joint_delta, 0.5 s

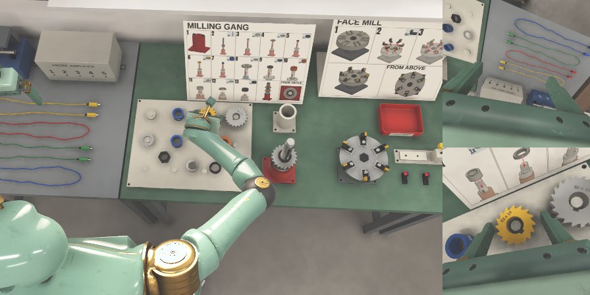R joints 57 46 -75 89 46 -69 -88, 594 -316 22, 60 -16 -79, -27 -96 -1, 81. L joints 135 28 -109 85 163 -116 91, 482 156 415, 0 0 -100, 0 100 0, 110. Torso joints 357. Base. Camera 11 -350 1301, 34 0 -94, -5 -100 -1

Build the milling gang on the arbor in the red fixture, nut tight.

R503504503512504486508470
